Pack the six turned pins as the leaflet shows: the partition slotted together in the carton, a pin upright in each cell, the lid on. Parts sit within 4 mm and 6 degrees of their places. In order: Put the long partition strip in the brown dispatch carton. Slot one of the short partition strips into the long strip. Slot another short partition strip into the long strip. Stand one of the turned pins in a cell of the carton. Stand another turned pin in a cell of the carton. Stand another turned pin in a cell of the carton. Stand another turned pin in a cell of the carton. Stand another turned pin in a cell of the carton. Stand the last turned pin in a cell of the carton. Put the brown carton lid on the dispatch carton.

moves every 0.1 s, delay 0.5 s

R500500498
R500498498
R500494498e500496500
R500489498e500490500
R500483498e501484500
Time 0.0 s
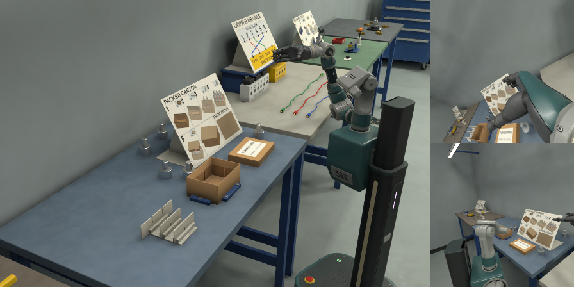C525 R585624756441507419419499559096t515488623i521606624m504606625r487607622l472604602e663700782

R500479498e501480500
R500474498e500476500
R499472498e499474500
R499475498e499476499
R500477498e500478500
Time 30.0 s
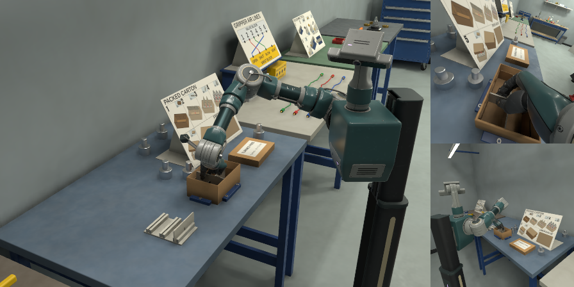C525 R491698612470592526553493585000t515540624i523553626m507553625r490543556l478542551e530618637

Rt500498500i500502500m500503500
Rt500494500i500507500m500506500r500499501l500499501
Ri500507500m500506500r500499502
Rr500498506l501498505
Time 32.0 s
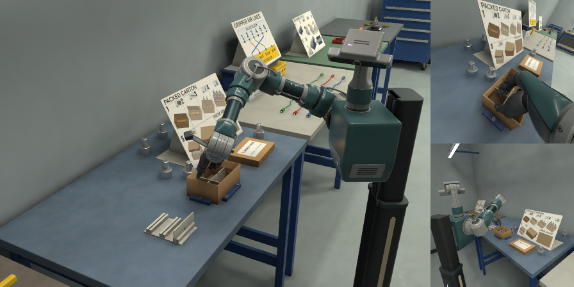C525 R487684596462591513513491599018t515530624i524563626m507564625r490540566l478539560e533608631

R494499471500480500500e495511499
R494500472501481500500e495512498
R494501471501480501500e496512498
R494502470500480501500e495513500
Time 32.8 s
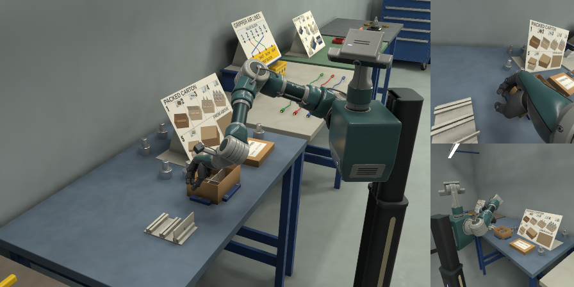C525 R481683572459591493460489591018t515530624i524563626m507564625r490540566l479539560e532610625

R494504471500480501500e496514500
R494506472500481501500e495518501
R493507472499481501500e496516500
R494508472499483501500e496519498
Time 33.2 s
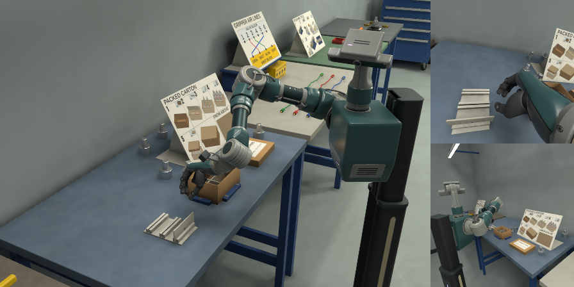C525 R478684560462591482436489576018t515530624i524563626m507564625r490540566l479539560e530616626

R495511473500490501500e496526491
R496513477500496501500e496531487
R498512486e498524492
R500509495e498518497
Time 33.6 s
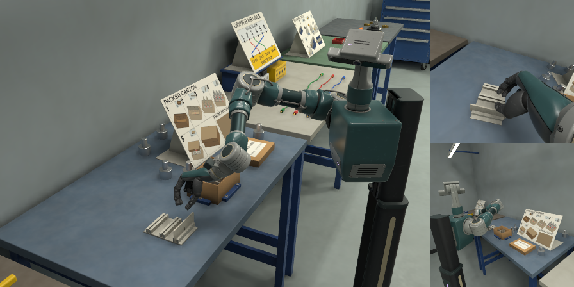C525 R475686548468591473418488556018t515530624i524563626m507564625r490540566l479539560e529621625

Re499511502
R501502501
Re499508501
R501499500
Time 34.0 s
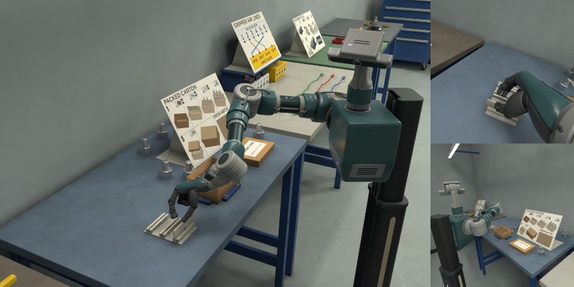C525 R473691539470591470413487548018t515530624i524563626m507564625r490540566l479539560e527631621

hold
hold
R501510501t500501500i500498500e499513500
R501518502t500505500i500495500m499496500
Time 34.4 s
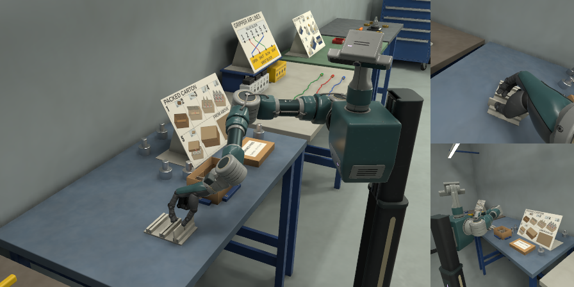C525 R473692539470590470413487548018t515530624i524563626m507564625r490540566l479539560e527635622

R501520502i500494500
R501512500t500505500i500494500m500496500
R502506499t500505500i500494500m500496500e500523501
R502503499t500504500i500494500m500496500e500524502
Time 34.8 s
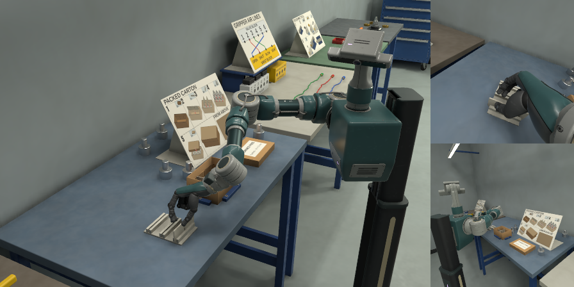C525 R473693539469590470413487548018t515530624i524563626m507564625r490540566l479539560e527636622

R501503501t500504500i500495500m500496501
Rt500505500i500499499m500496500
Rt500500499m500495500
Rt500504498i499495498m500498499
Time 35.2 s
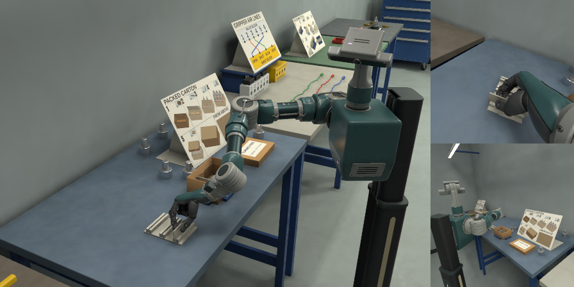C525 R473699540469590470413487548006t515536624i524556626m506559625r490540566l479539560e527643623

Rt500509497i498491498m500497498r500500498l500500498
R501493500t501515495i497490497m500496497r500500497l501500497
R501482500t501516495i497490497m500495498e500499503
R503473506500503500500r500500497l501501497
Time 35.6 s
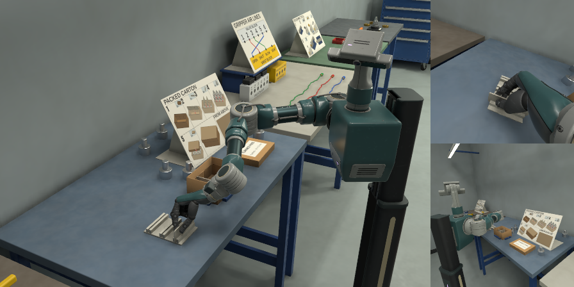C525 R473700540470590469413487548001t515539625i524554626m506554626r490540566l479539560e527646623

R506472516500509500500m499496498r500500497
R509475524501514499500m499494497l500500498
R510479529501518499500t503516494i498493497r500500497l500500498
R511484532502521499500
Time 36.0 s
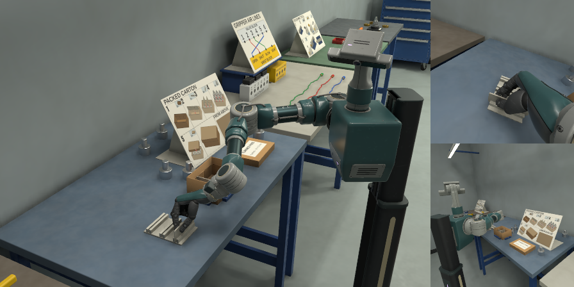C525 R473697540469590470413487548000t515539624i524552626m507553624r490540563l479539557e527645624

R511487533502522499500r500501497l500501498
R511488533501521499500
R511490534501521499500
R511491535501522499500t503515495r499501499l500501498
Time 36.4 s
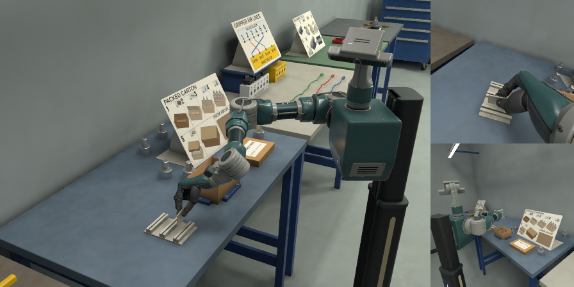C525 R475687549466591476423488562000t514539625i524551626m506554625r490540560l479540555e526641627

R511491534501522499500
R511492534501522498500e507440501
R511493535501521498500r500501499e510429502
R511490537501523499500e511446504
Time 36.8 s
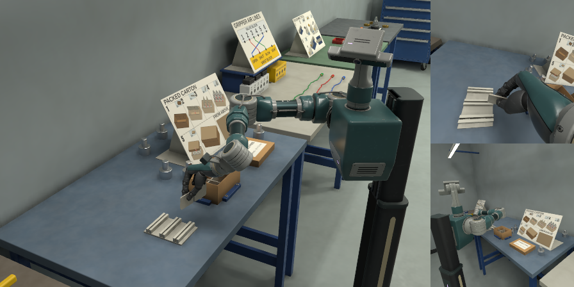C525 R479682563461591487444488582000t515539624i524551626m506554625r490541558l479541553e526639630

R512494536501522497500e507473506
R510494535501522498500e507476506
R510495535500522498500e508476507
R511495535500521498500e509477507
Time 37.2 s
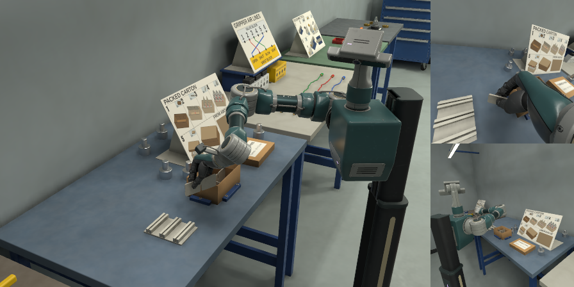C525 R484679577460592500470487594000t515539625i524551626m506554625r490542557l478542551e528623632

R511496535500521498500e509479508
R510496535500521498500e505489513
R510497535500522498500e502498518
R510499536500521498500
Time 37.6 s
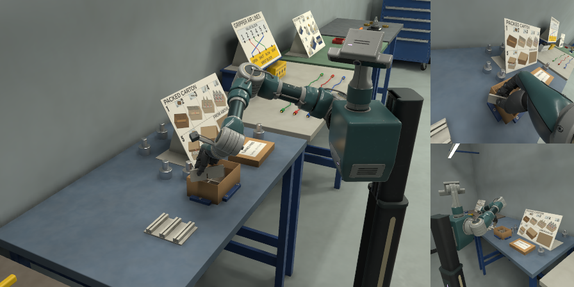C525 R488677592464593511499487599000t515539625i524551626m506554625r490542556l478542551e531612635

R510500536500520498500
R510502534500516499500e506493518
R510505531e510483512
R509506522e510483506
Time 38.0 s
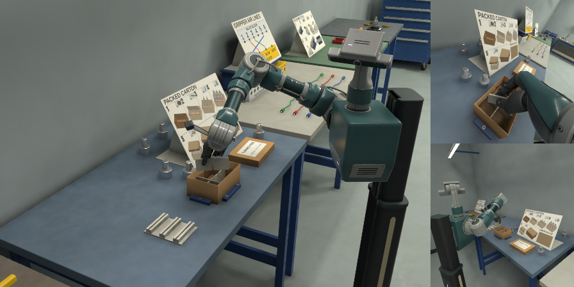C525 R493676607471594520527488595000t515539625i524551626m506554625r490542556l478542551e534606640

R505507511e504494502
R502506502
R500504499
hold
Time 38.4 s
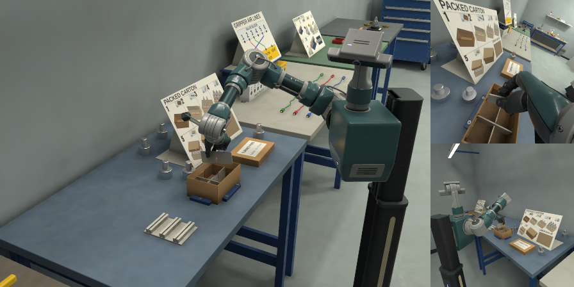C525 R497677621477594525547488587000t515539625i524551626m506554625r490542556l478542551e537603648

hold
hold
hold
hold
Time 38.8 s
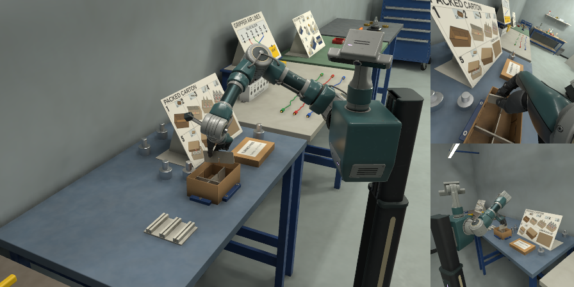C525 R498680624478594526547487588000t515539625i524551626m506554625r490542556l478542551e538602649

R501499498
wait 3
R501500499499502501500
R501500499499504501500
R501500499498505501500
R502499499498505501500
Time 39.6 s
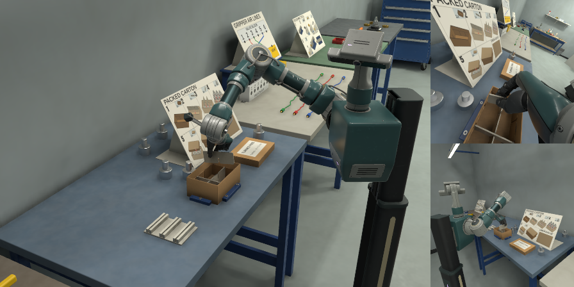C525 R498680624478594526547487588000t515539625i524551626m506554625r490542556l478542551e538602649

R502499500498505502500
R501499500499505501500
R501500500499505501500
R501501500499504501500
R501507500499503501500
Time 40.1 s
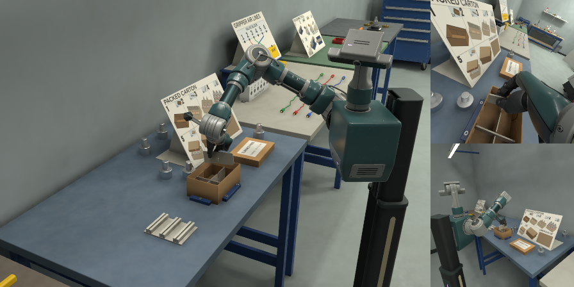C525 R498680624478594525551490585000t515539625i524551626m506554625r490542556l478542551e538602649

R501511499t504515494m499493496r500501499
R500510500500500501500
R499505500
R500504500502500503500
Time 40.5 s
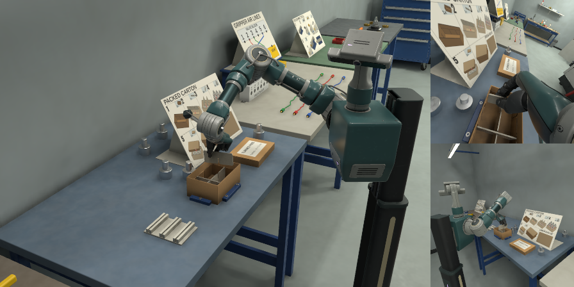C525 R498680625478594525557492582000t515539625i524551626m506554625r490542556l478542551e538603650

R503506498503500505500
R505507497503500506500
R504506497503500506500
R503504498
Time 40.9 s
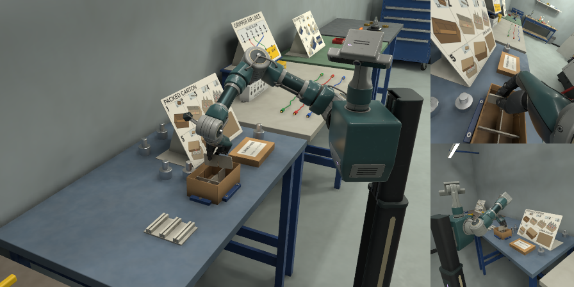C525 R497683625477594524559493581000t515539624i524552626m506553625r490543556l478542551e537605650

R502502498
hold
hold
hold
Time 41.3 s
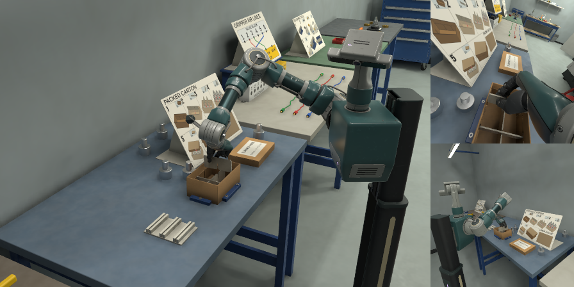C525 R498686625471592527559494580000t515539624i524552626m506553625r490543556l478542551e536605649

R502501500502498501500
R502502500503496501500
R502502500502496501500
hold
R501500499
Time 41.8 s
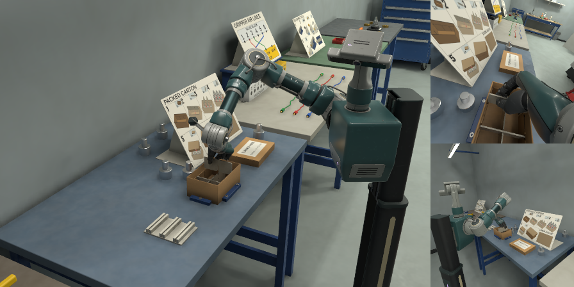C525 R498687624469591529559495580000t515539624i524552626m506553625r490543556l478542551e536605648

hold
hold
R501508499
R501516499500500501500
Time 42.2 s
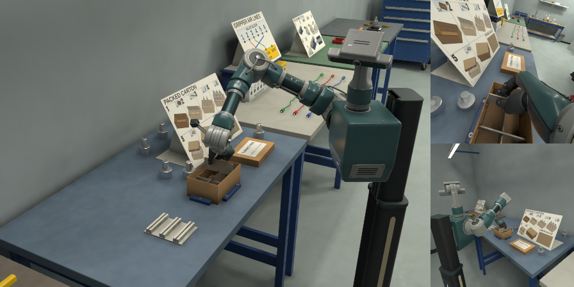C525 R498687625467590529556493583000t515539624i524552626m506553625r490543556l478542551e536605648

R500522499
R500522499e492518499
R502522499m500495497e491524503
R502520500t502512496i499494498m500496498
R501513500t501504499i500498499m500498499
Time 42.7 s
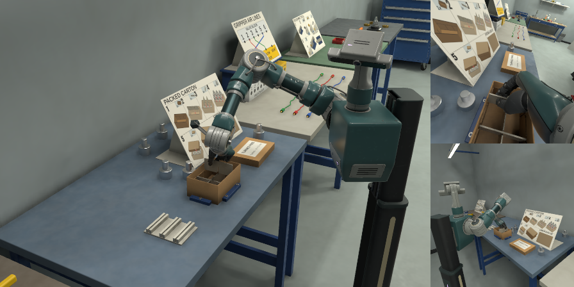C525 R498691625467590529556494583000t515539624i524552626m506553625r490543556l478542551e535607647

R501505499t500499500i500501500m499500500
Rt500499500m500501500
Rt500498500i499502500m500502500
Rt500498500i500502500m500503500
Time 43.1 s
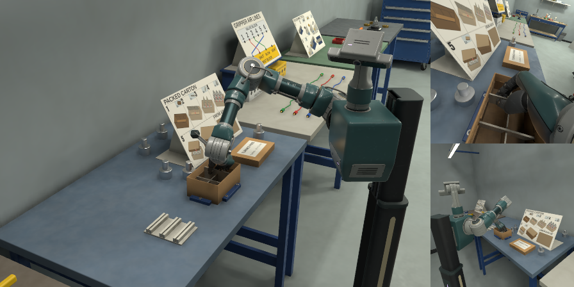C525 R498700624467590529556494583000t515539624i524552626m506553624r490543556l478542551e532615648

Rt500494500i499507500m500506500r500499501l500499501
R501500499i500509500m500507501r500499502
Ri500507500m500506501r500498506l501498505
Rt500499500m500505501r500499504l501499504
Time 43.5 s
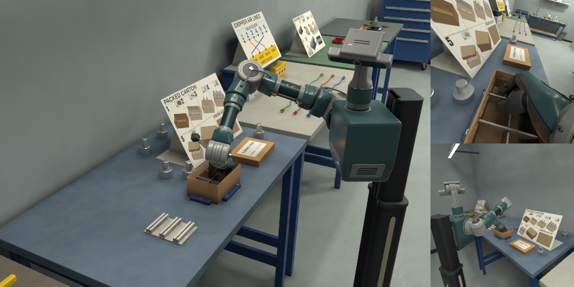C525 R498701624466590529556494583002t515537625i524554626m506555625r490543556l478542551e532616647

Ri500500499r500497505
R501495499r500498503l500500502
R501486499r500499503
R499475500500498500500t500496500i500504500m500504499r500500502l500500502
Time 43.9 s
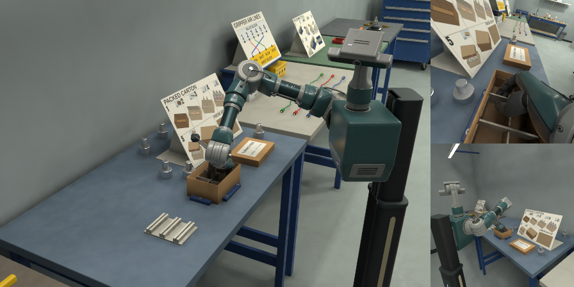C525 R498701624467590529556494583015t515532625i524562626m506562625r490542558l478540553e532616647

R494468502500493500500t500490500i500510500m500509499l500500502
R486466505499487501500t500490500m500507500r500501502
R477469507499483501500l500500502
R470475509499482501500
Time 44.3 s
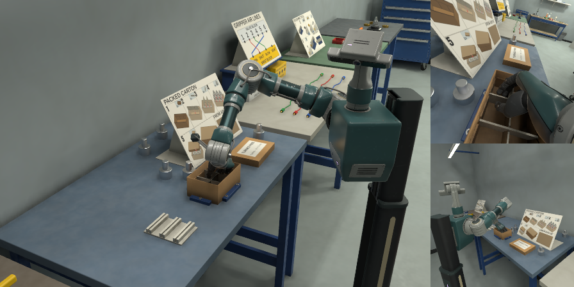C525 R498699624466590529556494583017t515532625i524562625m506565626r490539563l478539556e532614648

R466481510499481501500i500501500
R464485511499481501500
R463488511499480501500
R462492511499480501500e504507519
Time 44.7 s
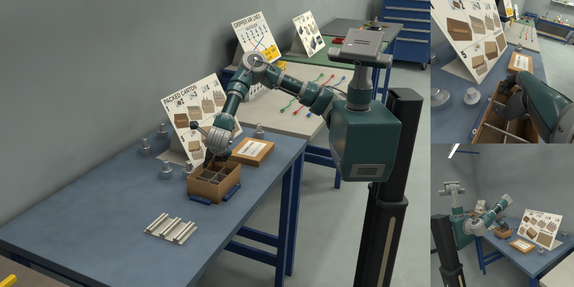C525 R492686626462590523542495590035t515522625i524571625m506572625r490540566l478539559e537606653

R462495511499481501500e502514522
R462500511499481501500e500522524
R463505511499481501500e499522520
R468511510499484501500
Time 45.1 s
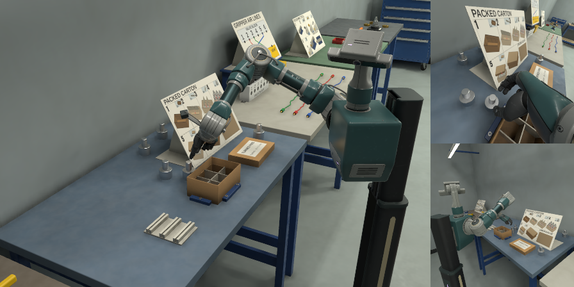C525 R478680631457590510517497598036t515521625i524572625m506572626r490540566l478540559e540604659

R477516506499490501500
R487517503499495501500
R495515500
R499508499
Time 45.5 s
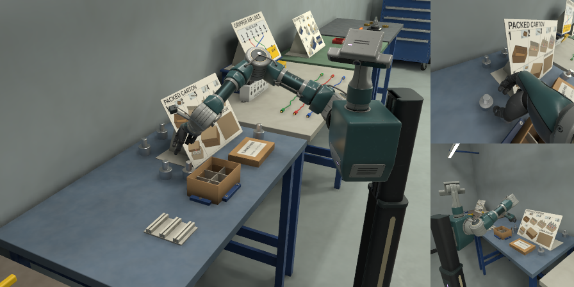C525 R462680636456590498490498600036t515521625i524572625m506572626r490540566l478540559e541611667

R502504499
R502501499
hold
R501500499
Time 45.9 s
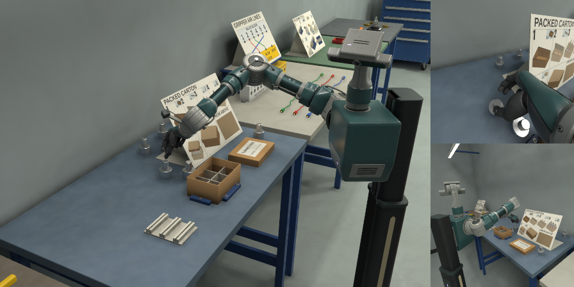C525 R455686638456590492481499598036t515521625i524572625m506572626r490540566l478540559e540615669

hold
hold
R501511498t500503500i500499500m500498500
R500521497501500500500t500505499m500497499
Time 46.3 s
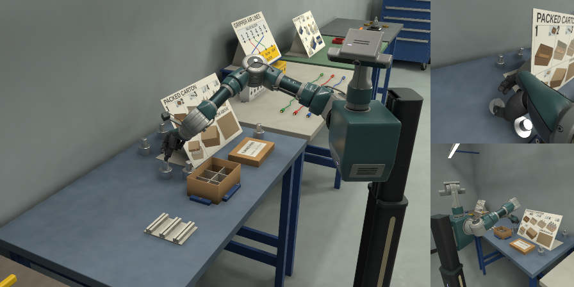C525 R455687638456589492481499598036t515521625i524572625m506572626r490540566l478540559e539616669

R500522497t501517496i499493499m500492497r500500498l501500498
R501512499t500504500i500496500m500495500r499500500l501500500e496513500
R502505499t500501501i500492501m500492501r500500501e498512503
R502503501t500496501i500497501m500502501r500500501e499511504
Rt501515496i499493498m500494497r500500499l500500499e499507502
R501501499t503528489i498489495m499489494r500500497l500500497
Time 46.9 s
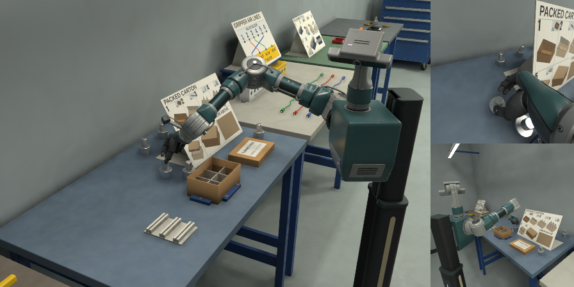C525 R454693637456590493481499598031t515525624i524571625m506570625r490540566l478540559e538619667

Rt502523492i499490496m500489496
R501499499t502522493i499489497r500500497l501500497
Rt502523491i499488496m500489496r500500497
R501493499t502523491l501501498
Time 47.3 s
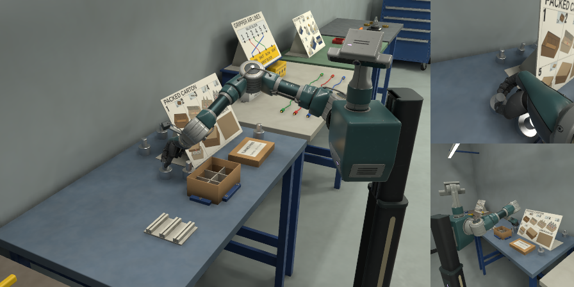C525 R455695637456590493481499598021t515528624i523564626m506565625r490540566l479539559e537623669

R502482498t502522492r500500497l500500498
R508469492t503523491l500500498
R518459483t504526490i498487496m499487495r500501497l500500498
R529457474500500500500t505528488i497486495m499486494l500501498
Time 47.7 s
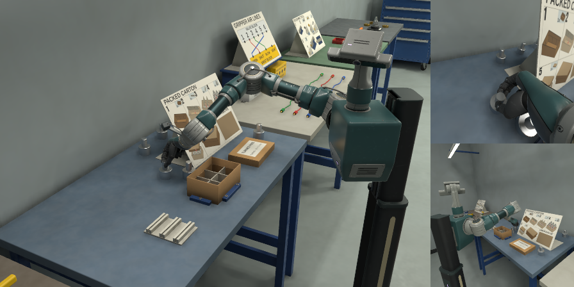C525 R455695637456590493481499598017t515532623i524564625m507564624r490540562l479540556e537623669

R535462469t505529488i497485495m499484494r500501498
R539470465t505528489r500501498l500501499
R541476463t505527489i498486495m500486494l500501499
R542480463t504526490r499501499
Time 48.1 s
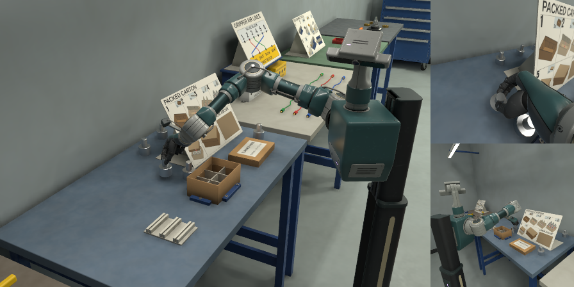C525 R456688636456590493481499598016t514532623i524563625m506564624r490540559l479540553e539618670

R542484463t504524491i499488496m500488494r499502499e499486482
R538491466t503522492i499489496m500489495e497490481
R530499472t503521492e496495483
R520505482t503520493i498490497m500490495e495500488
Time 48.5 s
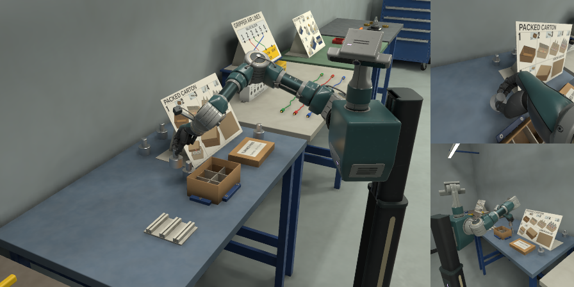C525 R470675623456589493481498598016t515532624i523563625m505563625r490541557l478541552e541610667

R510507492e496503494
R504505498e498503498
hold
R501499499
